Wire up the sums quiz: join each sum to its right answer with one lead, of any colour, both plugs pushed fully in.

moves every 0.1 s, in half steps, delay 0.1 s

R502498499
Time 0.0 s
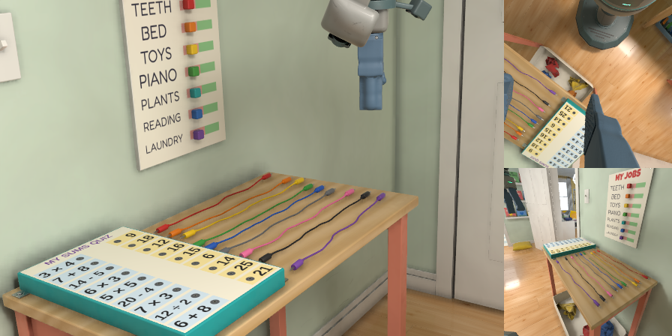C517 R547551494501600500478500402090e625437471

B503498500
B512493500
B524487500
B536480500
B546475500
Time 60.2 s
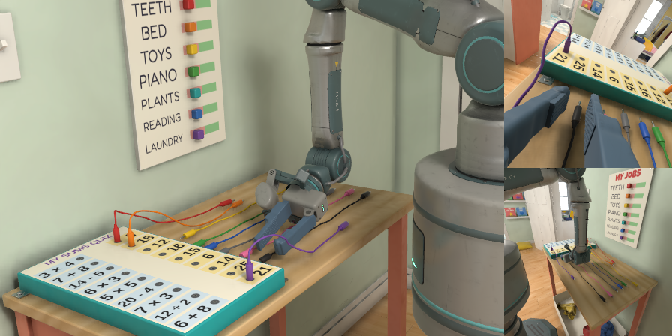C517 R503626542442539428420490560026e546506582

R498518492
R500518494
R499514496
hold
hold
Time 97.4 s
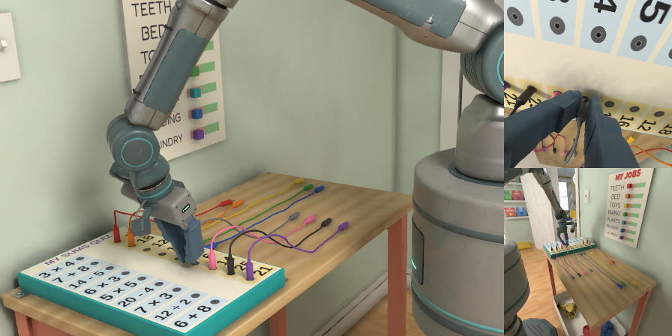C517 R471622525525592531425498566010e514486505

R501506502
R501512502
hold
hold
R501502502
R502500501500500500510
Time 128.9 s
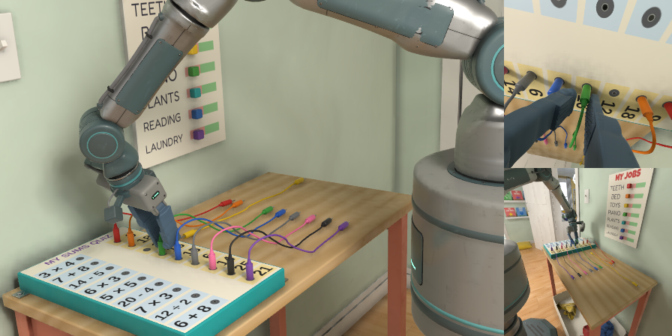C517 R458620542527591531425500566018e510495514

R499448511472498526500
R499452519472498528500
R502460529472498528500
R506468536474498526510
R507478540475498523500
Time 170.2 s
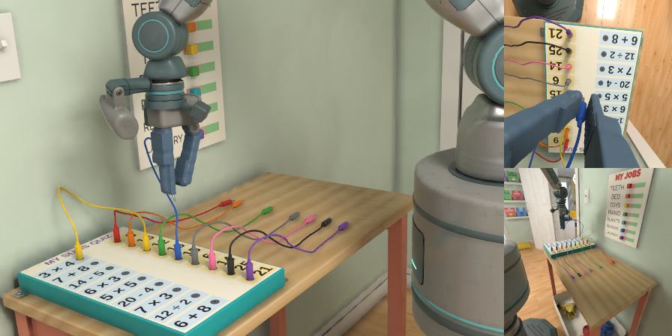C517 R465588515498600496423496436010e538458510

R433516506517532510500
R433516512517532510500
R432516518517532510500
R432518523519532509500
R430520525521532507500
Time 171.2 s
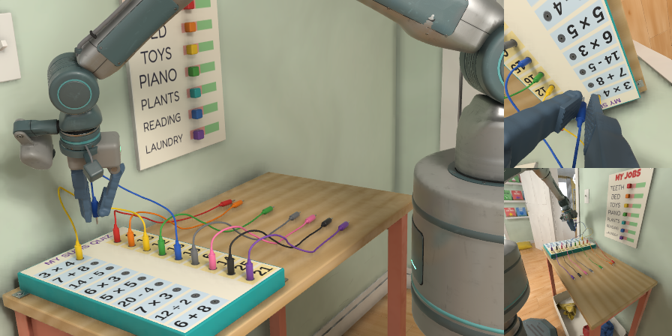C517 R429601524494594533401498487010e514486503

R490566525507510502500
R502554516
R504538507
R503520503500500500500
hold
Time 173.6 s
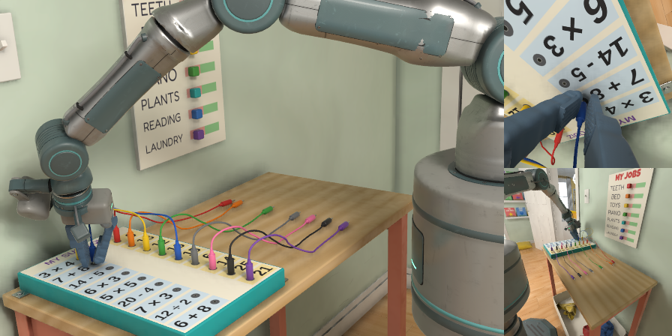C517 R425623529497592540400497498010e505507504

R502502499
R502500499498500501510
R502500499498500501507
hold
hold
R503494503
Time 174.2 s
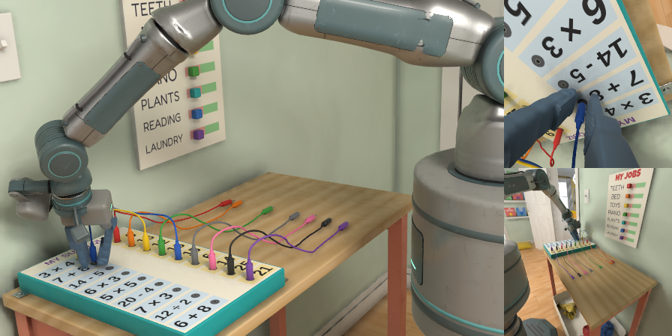C517 R425624529497592539400497498017e505507504

R501488518508500498500
R501482533513500494500
R502484531511500495500
R503488520
hold
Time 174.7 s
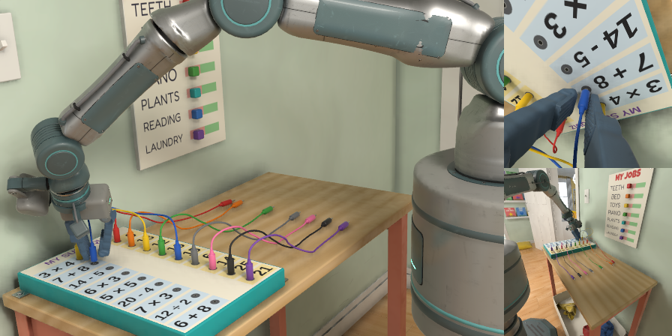C517 R425621534499589545400500498017e505509504

R503496503
hold
R502498501500500500483
hold
hold
hold
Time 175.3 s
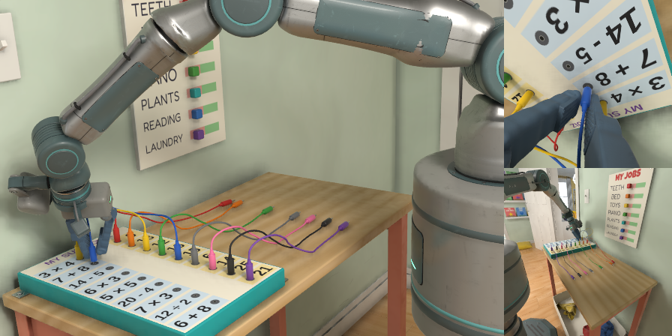C517 R425621535499589545400500498011e505508505

R502500499
R502508499
R502516501
R502524501
R502526501
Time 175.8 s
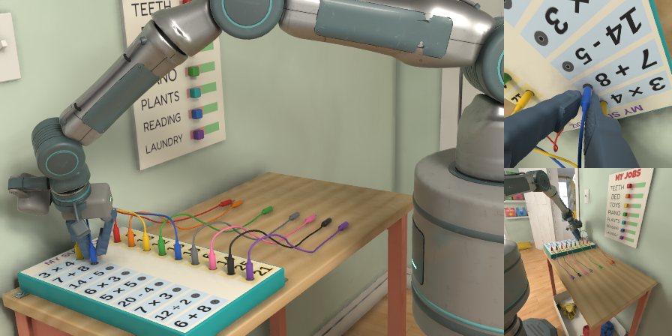C517 R425622535499589545400500498011e504509505

hold
hold
R502510499
R502504499500500500510
R502504499500500500507
hold
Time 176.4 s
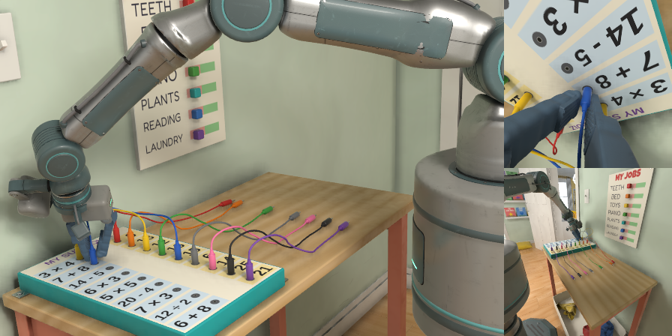C517 R425623535499589545400501498011e504510505

hold
R502492499
R501470498
R499446496498496501500
R498426494492486500500
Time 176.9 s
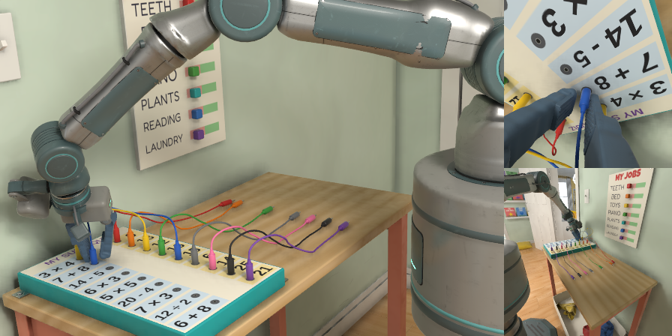C517 R425622535499589545400501498018e504509505

R498420494484476500500
R501422498479470499500
R504432501479470498500
R508440506478470496500
R512446513480470495510
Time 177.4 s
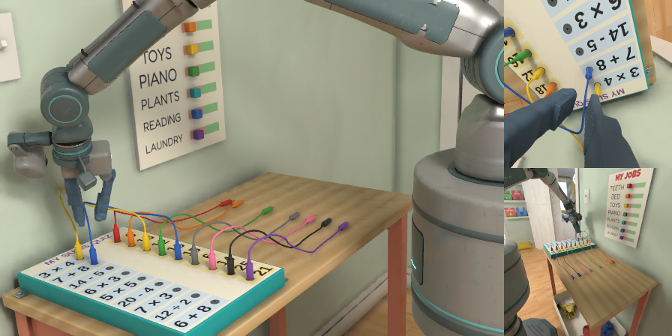C517 R424604533492594533403500478018e511492508

R516452522480470495500
R522460527482472495500
R528470534481472493500
R531478537483472492500
R534488542483472490500
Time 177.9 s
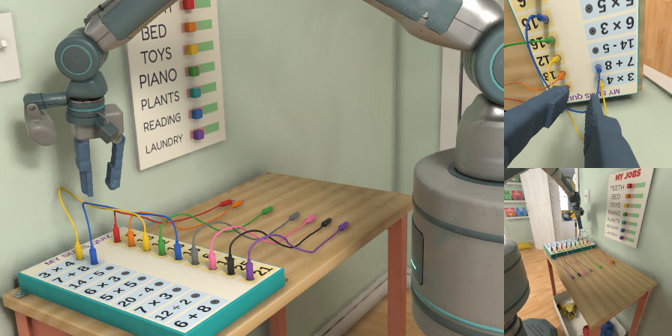C517 R429592540491599512413498451028e518481519

R537492544483470490500
R539498545482468488500
R541498545484468486500
R545498544484468486500
R549496543484466486500
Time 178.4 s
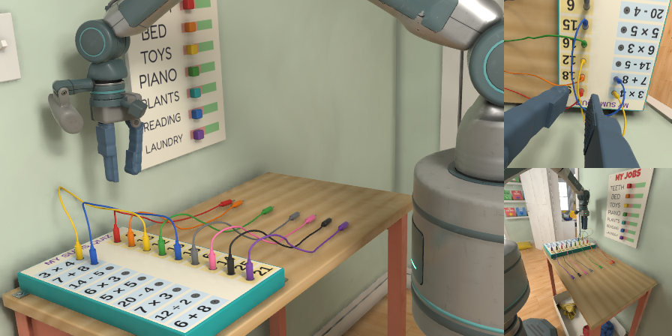C517 R438591550499600498427498432028e520482528

R553496542485466483500
R556498537487466483500
R559498534489468482500
R563496533488468480500
R567498532490466480500
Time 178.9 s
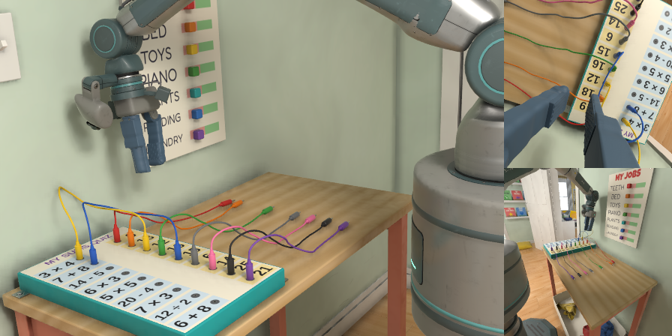C517 R451591561516598487450496414028e521486537

R568498529490466480500
R570496529492468479500
R568496529494468479500
R565498532496468478500
R563500533496466478500
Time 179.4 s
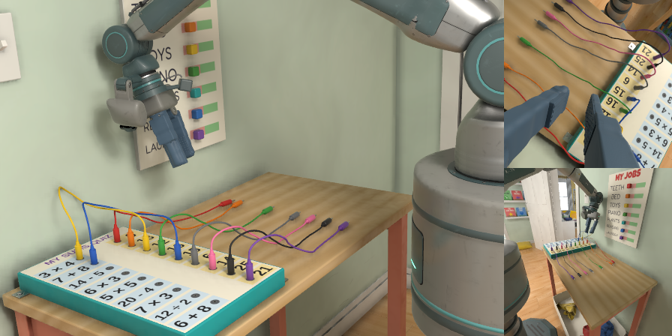C517 R469591570539591487479495402028e522488542

R561502533498466478500
R559504536498466478500
R554510537500468477500
R547514543502468477500
R539518545502466477500
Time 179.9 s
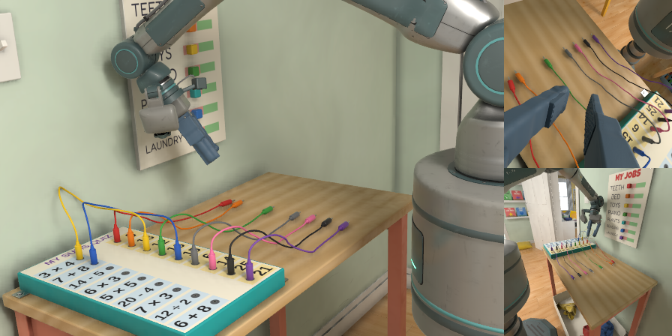C517 R483592579556583498505495400028e521490544

R532522549504466478500
R524528551505466480500
R519532553507466479500
R511536555509466479500
R503538557509466479500
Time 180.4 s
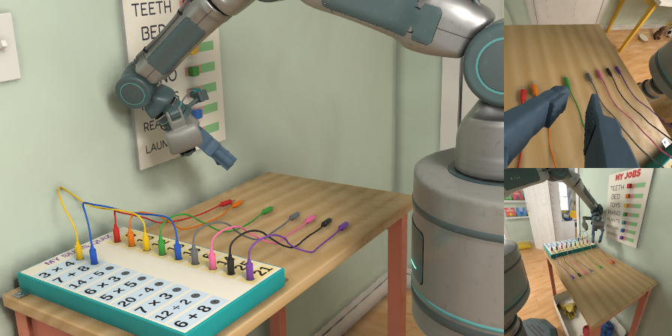C517 R490599592568570519533493406028e517500545

R499540558509466481500
R497540559512466482500
R495540559512466482500
R492542560514466484500
R491544558514466484500
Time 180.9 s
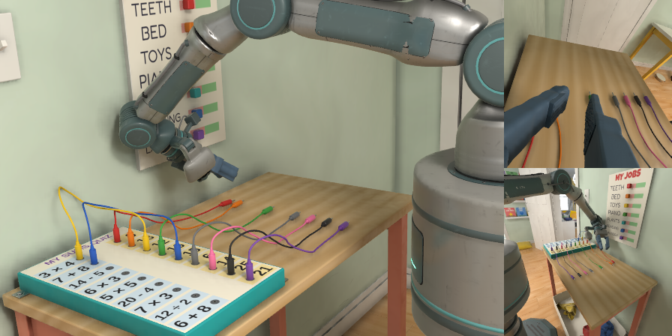C517 R490610608570555545558492419028e513515546

R490544555515466486500
R491544550513470488500
R491540544512476491500
R492534533509484494500
R494524522
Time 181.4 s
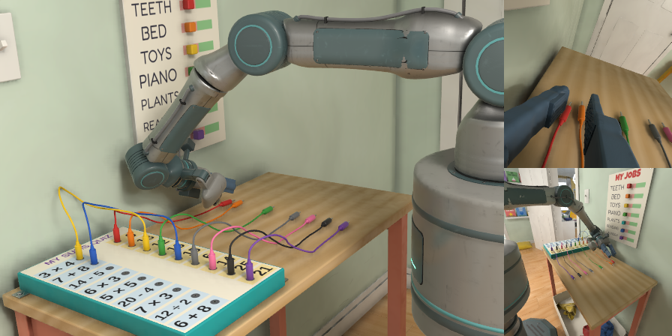C517 R487622622562541567576491435028e511531548

R497512511
R501502502501498502500
hold
R501496498
R502498499500500500493
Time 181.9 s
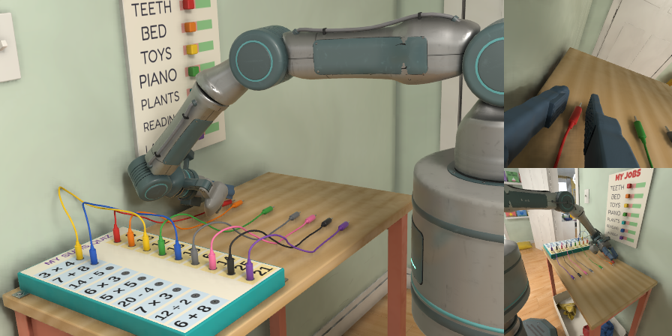C517 R486626625560539570578492438028e511535549

R502502499500502500500
R502506501500504500500
R503512503
R505516503
R504518501
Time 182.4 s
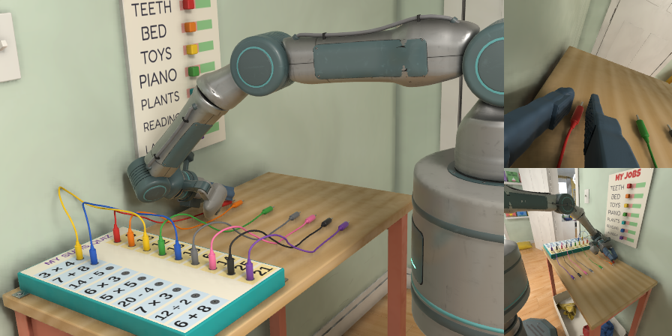C517 R486627626561539569577492437021e512539549

R502512499
hold
R503500497
R503500497500500500479
hold
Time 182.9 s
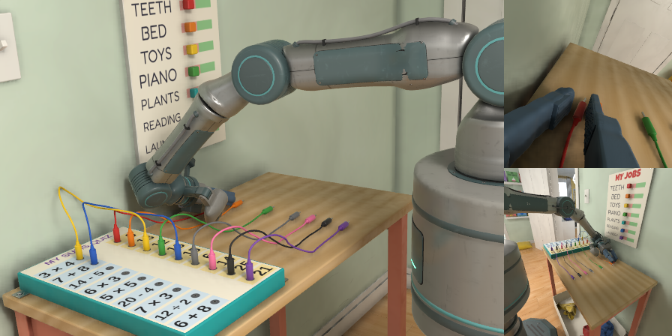C517 R487630626561539569577492437021e512542549

hold
hold
hold
hold
R510480483497506503500
R516462467495512505500
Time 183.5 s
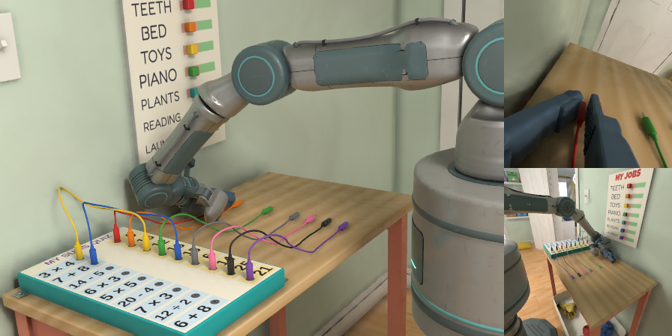C517 R487630626561539569577492437010e512542549

R518444454491520511500
R521442447487530512500
R522440444485534514500
R524442444486536516500
R524442442488536518500
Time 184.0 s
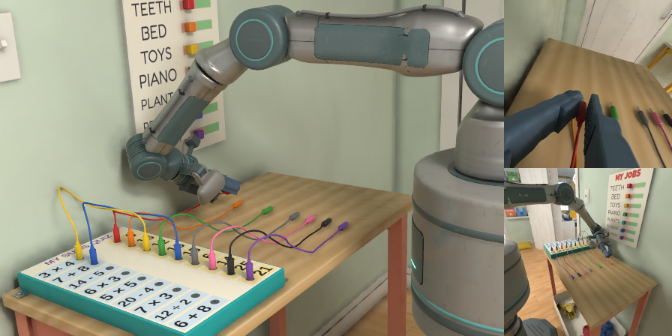C517 R491619616568549554565492424010e512525549

R524442442488536518500
R520442445488536518500
R517442448489536520500
R509444450491536519500
R501444452493536519500
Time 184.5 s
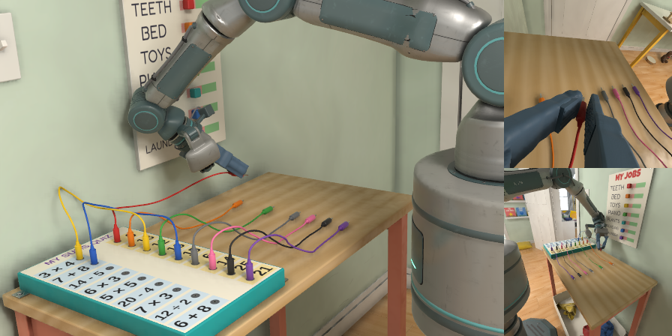C517 R496605602571565526540493409010e517505549

R493446452493534521500
R487450452496534522500
R479454454498534521500
R469458456497534519500
R461464457497534519500
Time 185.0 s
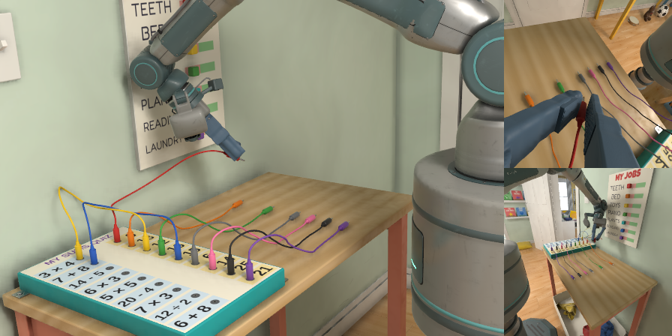C517 R493592590561579501510494401010e524489549

R455470456499534521500
R452476455502534522500
R448480454502534522500
R444486455502534522500
R443488458504534522500
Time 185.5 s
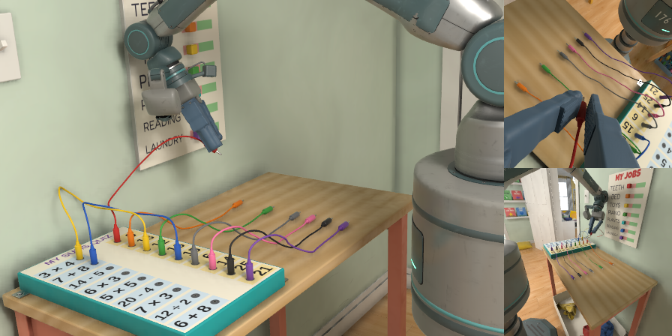C517 R482586580546588487484493402010e526485547

R443490458506534521500
R444492455507534519500
R446492453509534518500
R448494452510534520500
R453496449510532520500
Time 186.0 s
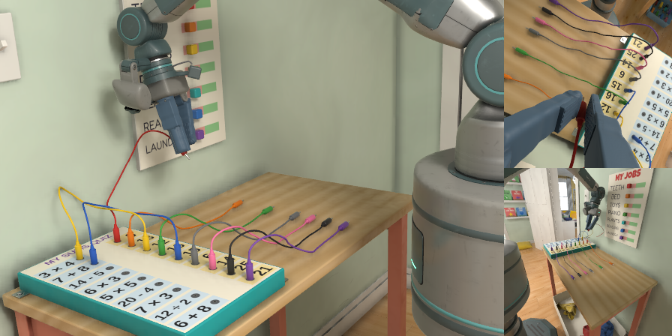C517 R467585569525595481456494410010e527480542

R457498448512532520500
R458502445513534517500
R460504445513534517500
R464504444514534515500
R466506445516532514500
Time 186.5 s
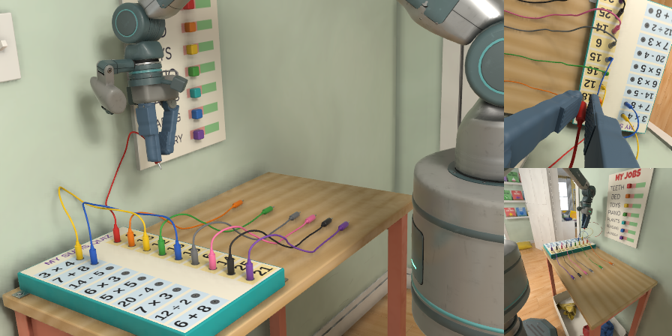C517 R455585556504599487433494426010e529472533

R466506445516532514500
R469508446516532512500
R472508452515530510500
R475506455515526510500
R478506458515526508500
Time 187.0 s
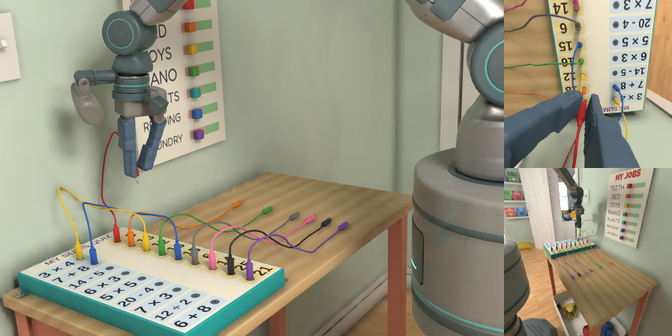C517 R446588542492600502415494448010e529469522

R479506460514526506500
R477512463514524506500
R478514465514524506500
R480516466514524506500
R480520466514524505500
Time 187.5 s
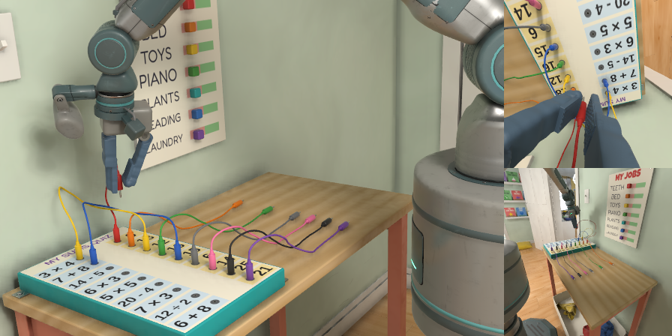C517 R440591532488598517406494467010e525471512

R483528469516526504500
R484538473518528504500
R487552481519528503500
R489564489517528502500
R492572494513520501500
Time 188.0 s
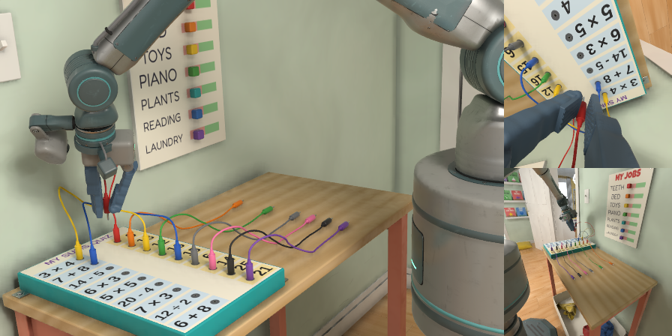C517 R435600524491594534401494489010e517481503

R497570497
R499554498
R502536499
R502516499
hold
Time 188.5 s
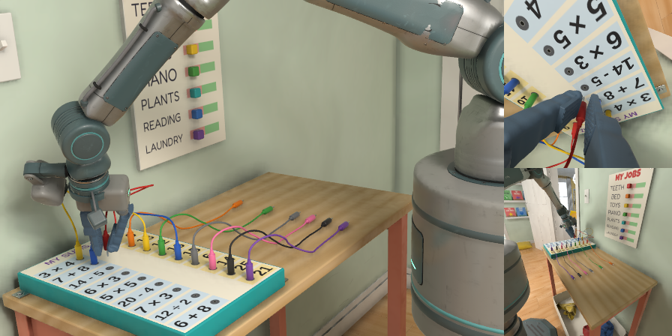C517 R433616523494591540400495497010e510493500

hold
R502498501
hold
hold
hold
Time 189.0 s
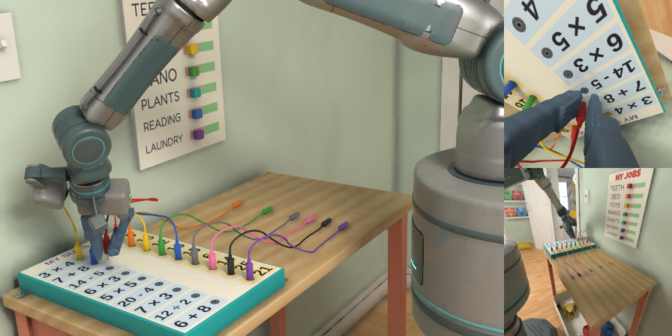C517 R433617523494592540400494497010e510494500

hold
hold
hold
R502508501499502498500
R502518501499502496500
R502520501
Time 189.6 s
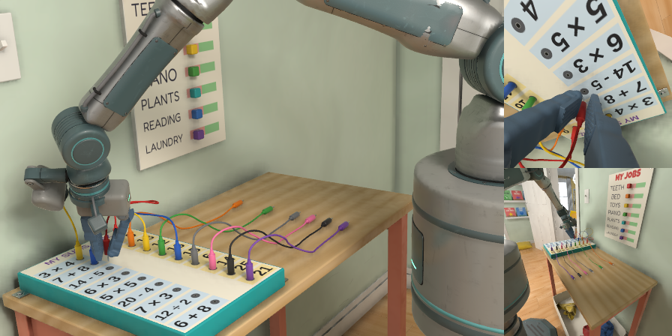C517 R433618523495592540400495498010e510495500

R502512501
R502510501
R502512501
hold
hold
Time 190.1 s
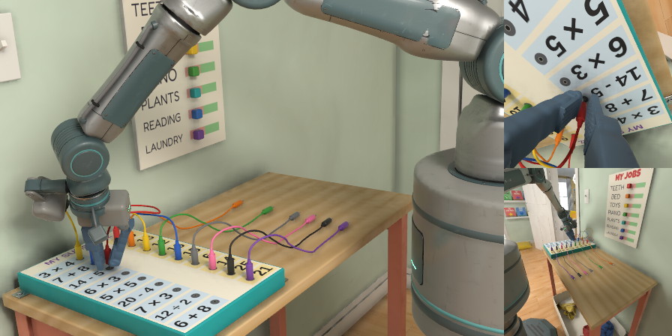C517 R434622523496592540400496498010e508499500

hold
R502506499
R502510499
R502510499
hold
R502502499
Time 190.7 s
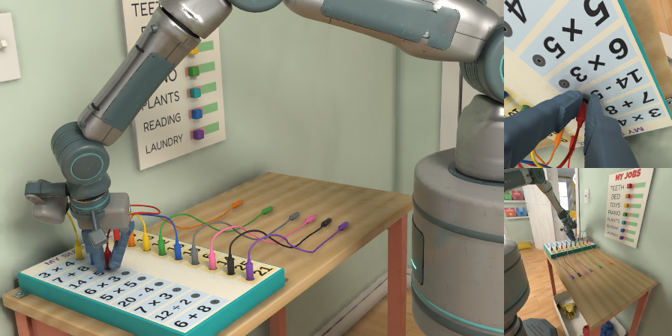C517 R434623523496592540400496498010e508500500

R502498499498500501510
R502498499498500501508
hold
hold
R504494505502500499500
